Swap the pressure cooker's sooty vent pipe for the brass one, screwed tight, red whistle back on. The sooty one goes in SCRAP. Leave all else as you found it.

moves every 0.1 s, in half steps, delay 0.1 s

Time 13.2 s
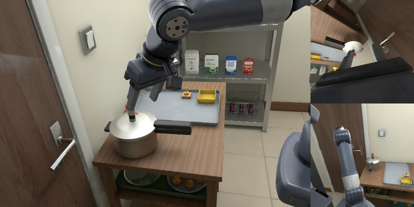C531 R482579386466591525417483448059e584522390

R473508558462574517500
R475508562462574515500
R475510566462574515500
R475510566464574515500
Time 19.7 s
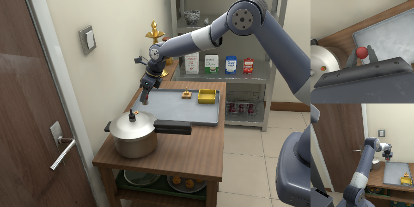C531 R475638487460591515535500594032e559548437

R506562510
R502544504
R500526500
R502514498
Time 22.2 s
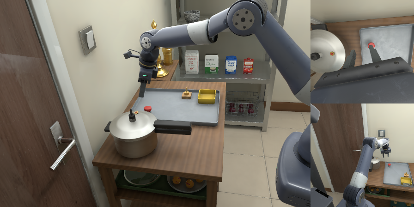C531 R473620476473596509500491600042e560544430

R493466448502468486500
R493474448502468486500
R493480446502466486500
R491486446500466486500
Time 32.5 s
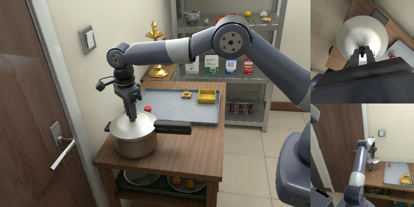C531 R466625440500600500444500583021e546553417

R504498500500500500500
hold
hold
R504498500500452500500
R504498500500406500500
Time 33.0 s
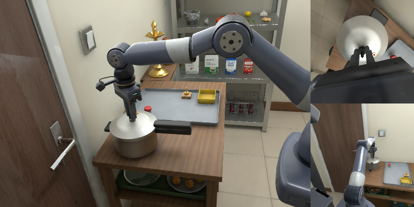C531 R466625440500600500441500581020e546553417

R504498500500390500500
R502498500500390500500
R502498502500388500500
R502498502500388500500
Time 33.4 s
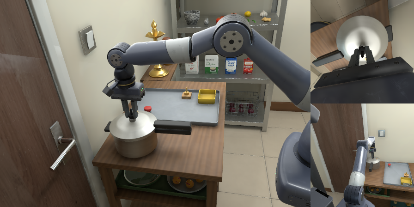C531 R466625440500600500401500512020e546553417

R502498502500388500500
R502498502500390500500
R502498502500388500500
R500498500500390500500
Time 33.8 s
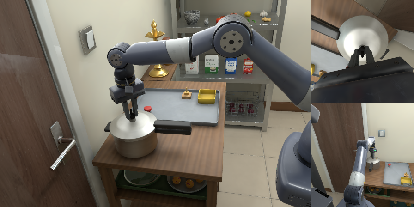C531 R466625440500600500425500434020e546553417

R500498500500390500500
R500498500500388502500
R500498500500390502500
R500498500500390500500
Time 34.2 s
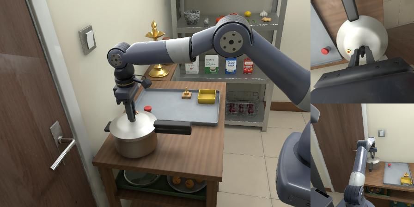C531 R466625440500600500498500400020e546553418

R500498500500388500500
R500498500500388502500
R500498498500388502500
R500498498500388500500
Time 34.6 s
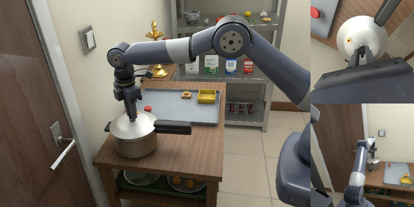C531 R466625440500600500573500432020e546553417

R500498498500388500500
R500498498498388502500
R500498498498388500500
R502498498500390500500
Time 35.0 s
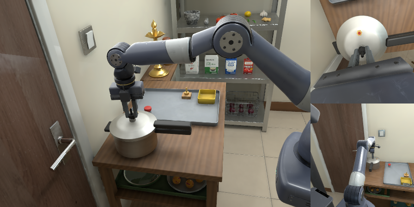C531 R466625440500600500600500508020e546553418

R502498498500390500500
R502498498500396500500
R502498498500412500500
R502498498498432500513
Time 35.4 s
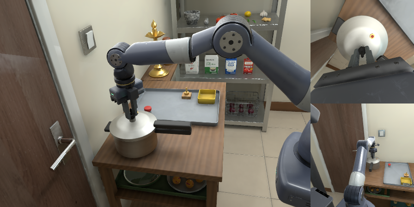C531 R466625440500600500565499576020e546553417

R502498498498460500500
R504498500500486500500
hold
hold
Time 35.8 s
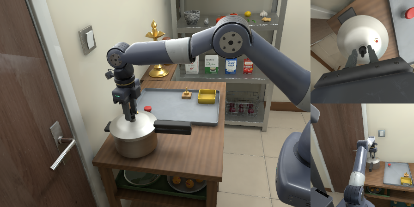C531 R466625440500600500543500590033e546553417

R502498500
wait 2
R502498500500546500500
R502498500500594500500
R502498500500610500500
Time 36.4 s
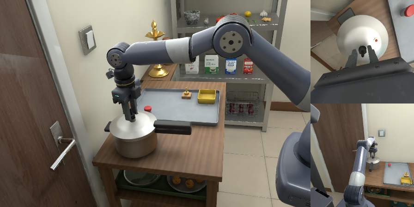C531 R466625440500600500555500584033e546553417

R504498502500612500500
R504498502500610500500
R502498500500612500500
R502498500500610500500
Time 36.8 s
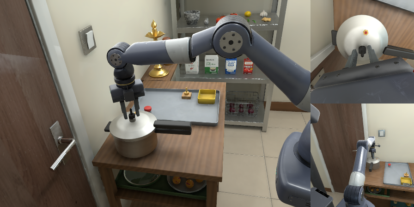C531 R466625440500600500600500505033e546553417

R502498500500612500500
R504498502500610500500
R502498500500612500500
R502498500500612500500
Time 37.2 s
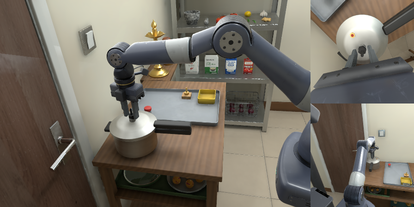C531 R466625440500600500571499429033e546553418

R502498500500610500500
R504498502500610500500
R504498502500610500500
R502498500500612500500
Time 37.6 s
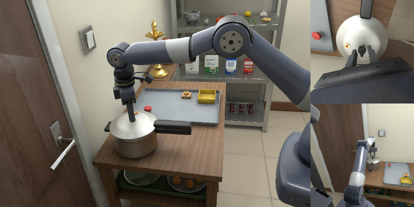C531 R466625440500600500506500400033e546553417

R502498500500612500500
R502500500500612500500
R504498500500612500500
R504498500500610500500
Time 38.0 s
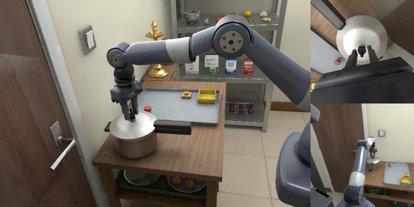C531 R466625440500600500422500437033e546553417

R502498500500610500500
R502498500500610500500
R502498500500610500500
R502498502500608502500
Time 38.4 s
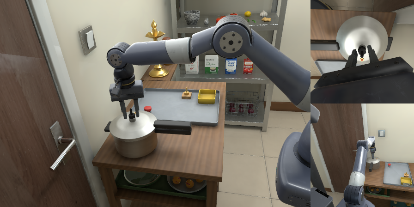C531 R466625440500600500401501515033e546553417

R502498502500604502500
R504498500500588500500
R504498500500568500466
R502498500500538500500
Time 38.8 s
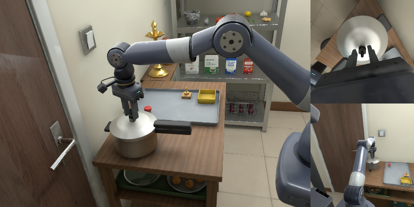C531 R466625440500600500435500576032e546553417

R502498500500514500500
hold
hold
R502498500500454500500
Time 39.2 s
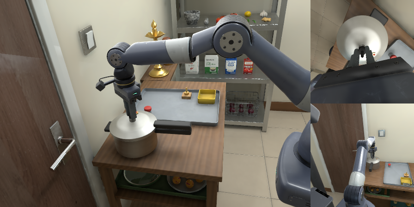C531 R466625440500600500444500583020e546553417

R502498500500408500500
R502498500500390500500
R502498502500388500500
R502498502500390500500
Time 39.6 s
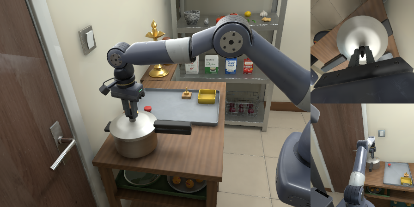C531 R466625440500600500405500532020e546553417

R502498502500390500500
R502498502500388500500
R502498502500390500500
R500498500500388500500
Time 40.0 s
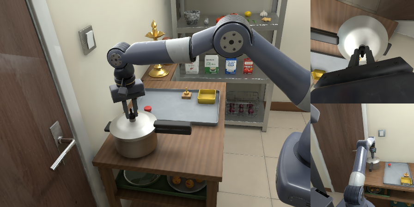C531 R466625440500600500413500451020e546553417

R500498500500390500500
R500498500500388500500
R500498500500388500500
R500498500500388500500
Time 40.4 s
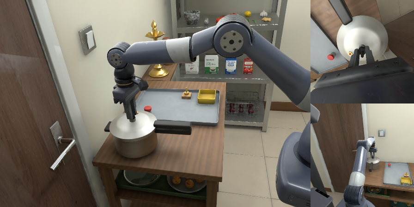C531 R466625440500600500478500402020e546553417

R500498500500390500500
R500498500500388500500
R500498500500388502500
R500498498500390502500
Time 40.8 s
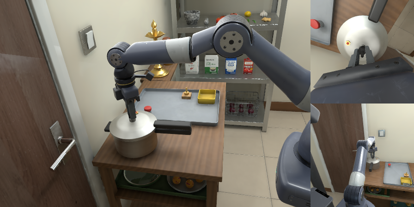C531 R466625440500600500558500418020e546553417

R500498498500390500500
R500498498500388500500
R500498498498388500500
R502498498498386500500
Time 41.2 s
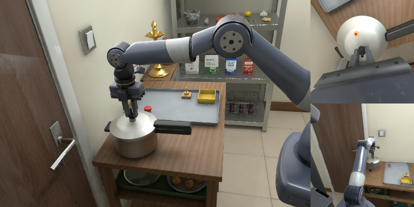C531 R466625440500600500599500487020e546553417

R502498498500388500500
R502498498500392500500
R502498498500396500500
R502498498500410500500
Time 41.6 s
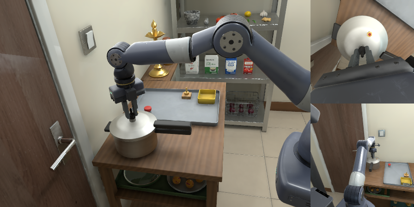C531 R466625440500600500577500564020e546553417

R502498498498432500513
R502498498498460500500
hold
hold
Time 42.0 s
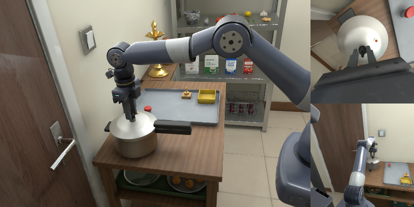C531 R466625440500600500543500590033e546553417

hold
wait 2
R504498502500546500500
R504498502500594500500
R502498500500610500500
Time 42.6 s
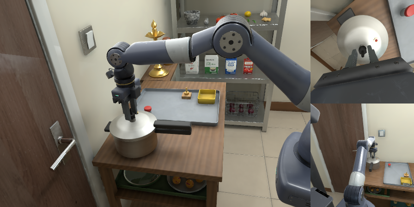C531 R466625440500600500563500577033e546553418

R502498500500612500500
R502498500500610500500
R502498500500612500500
R502498500500612500500
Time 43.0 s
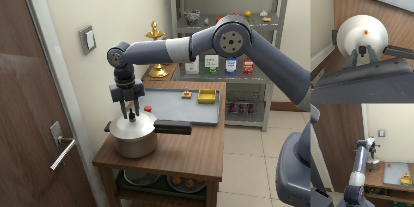C531 R466625440500600500600500505033e546553417

R504498500500612500500
R504498500500612500500
R502498502500612500500
R502498502500610500500
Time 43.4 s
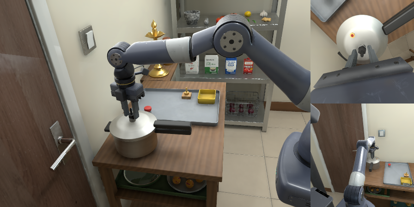C531 R466625440500600500570500429033e546553417

R502498500500610500500
R504498500500612500500
R504498500500610500500
R502498500500610500500
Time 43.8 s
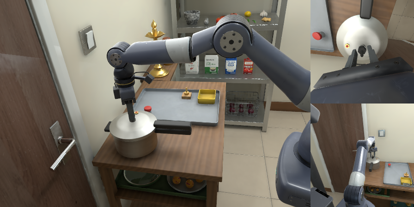C531 R466625440500600500494500400033e546553417

R502498500500610500500
R502500500500610500500
R502498502500612502500
R502498502500612502500
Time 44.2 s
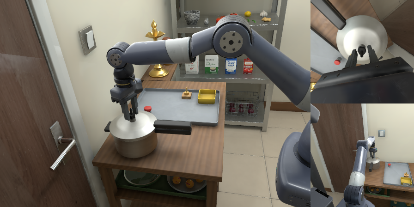C531 R466625440500600500423500436033e546553417

R504498500500612500500
R504498500500612500500
R502498500500612500500
R502498500500608502500
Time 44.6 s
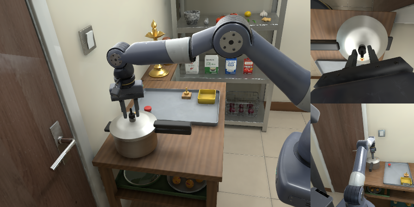C531 R466625440500600500401500515033e546553417

R502498500500604502500
R504498500500586500500
R502498502500568500466
R502498502500540500500
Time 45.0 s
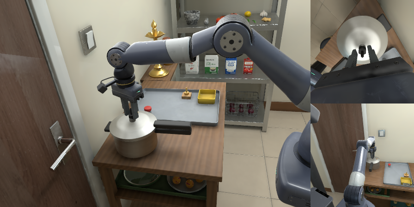C531 R466625440500600500434500576032e546553417

hold
R502498500500502500500
hold
hold
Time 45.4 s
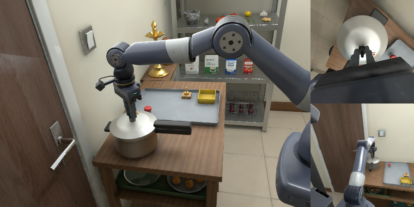C531 R466625440501600500444500583020e546553417

R502498500500454502500
R502498500500408502500
R502498500500390500500
R502498500500388500500
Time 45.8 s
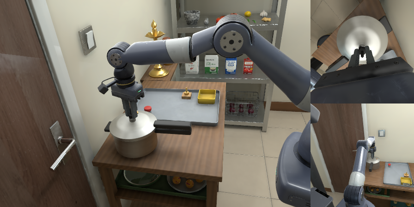C531 R466625440500600500409500541020e546553417

R502498500500390500500
R502498500500388500500
R502498500500388500500
R502498502500388500500
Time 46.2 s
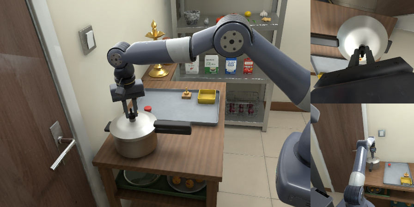C531 R466625440500600500408500461020e546553417

R502498500500388500500
R500498500500390500500
R500498500500390500500
R500498500500390500500
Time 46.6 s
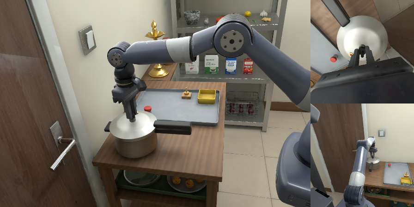C531 R466625440500600500468500405020e546553417

R500498500500390500500
R500498500500388500500
R500498500500388500500
R500498500500388500500
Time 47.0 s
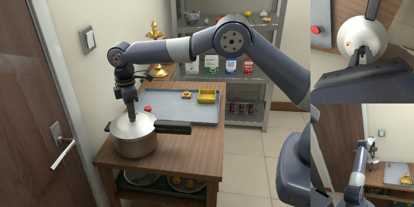C531 R466625440500600500548500412020e546553418

R500498500500388500500
R500498498500388500500
R500498498500388500500
R500498498500388500500
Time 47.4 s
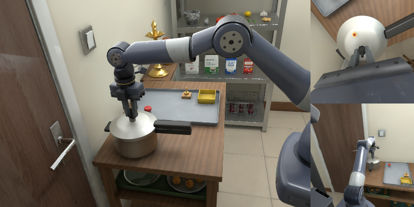C531 R466625440500600500597500478020e546553417

R502498498500390500500
R502498498500390500500
R502498498500390500500
R502498498500398500500
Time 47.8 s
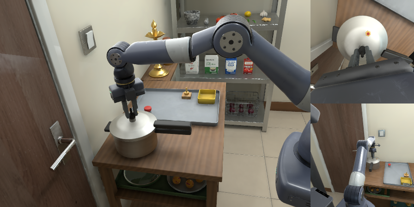C531 R466625440500600500582500557020e546553417

R502498498500412500500
R502498498500432500513
R502498498500460500500
hold
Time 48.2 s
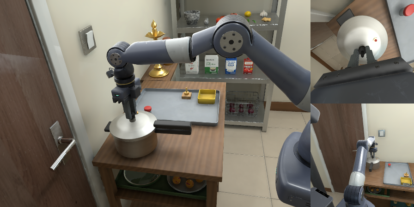C531 R466625440500600500544500590032e546553417

hold
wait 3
R504498502
hold
R504498502
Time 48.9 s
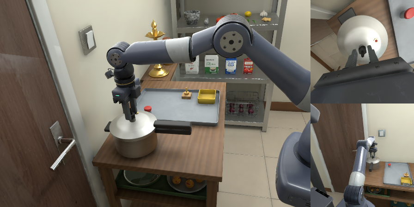C531 R466625440500600500544499590033e546553417

hold
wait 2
R502498500500546500500
R502498500500592500500
R502498500500610500500
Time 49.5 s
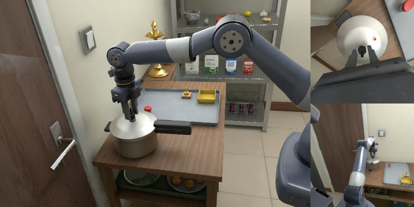C531 R466625440501600500571499571033e546553417

R502498500500612502500
R502498502500610502500
R504498502500612500500
R504498500498612500500
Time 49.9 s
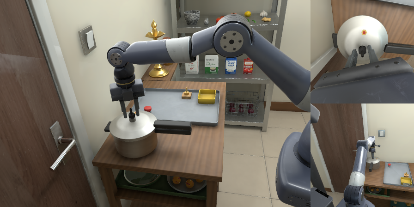C531 R466625440500600500600500494033e546553417

R502498500500610500500
R502498500500610500500
R502500500500610500500
R504498500500612500500
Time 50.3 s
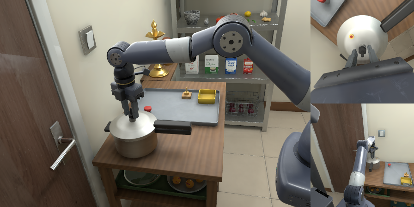C531 R466625440500600500563500422033e546553417

R504498500500610500500
R502498500500610500500
R502498502500612500500
R502498502500612502500
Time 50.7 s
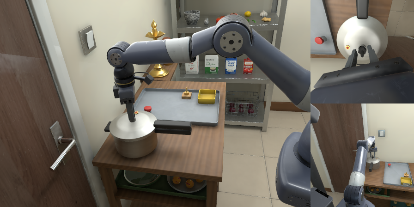C531 R466625440500600500485500401033e546553417

R504498500500612502500
R504498500500612500500
R502498500500612500500
R502498500500612500500
